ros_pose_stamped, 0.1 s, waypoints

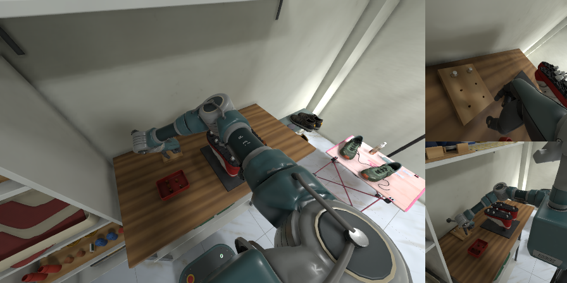R 608 -79 75, -1 0 -100, 38 -92 0, 24, tips 15 20 124, 15 73 126, 7 44 74, -10 41 65, -22 40 58. Base. Head -30 49. Camera 122 -41 679, 57 -33 -76, -50 -87 0
pose: {position: {x: 0.6082, y: -0.0793, z: 0.0745}, orientation: {x: 0.981, y: 0.194, z: -0.004, w: 0.001}}
gripper: {position: 0.0236}
thumb: {thumb_x: 0.0153, thumb_y: 0.0200, thumb_z: 0.1244}
index: {index_x: 0.0151, index_y: 0.0734, index_z: 0.1256}
middle: {middle_x: 0.0066, middle_y: 0.0438, middle_z: 0.0742}
ring: {ring_x: -0.0103, ring_y: 0.0408, ring_z: 0.0651}
little: {little_x: -0.0220, little_y: 0.0396, little_z: 0.0584}
base: {forward: 0.0000, left: 0.0000, turn_left: 0.000}
head: {pan: -0.525, tilt: 0.855}

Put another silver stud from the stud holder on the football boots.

pose: {position: {x: 0.6603, y: -0.0921, z: 0.0727}, orientation: {x: 0.959, y: 0.283, z: 0.002, w: 0.001}}
gripper: {position: 0.0232}
thumb: {thumb_x: 0.0151, thumb_y: 0.0193, thumb_z: 0.1243}
index: {index_x: 0.0151, index_y: 0.0733, index_z: 0.1256}
middle: {middle_x: 0.0066, middle_y: 0.0439, middle_z: 0.0746}
ring: {ring_x: -0.0104, ring_y: 0.0407, ring_z: 0.0647}
little: {little_x: -0.0218, little_y: 0.0396, little_z: 0.0586}
base: {forward: -0.0001, left: 0.0000, turn_left: -0.001}
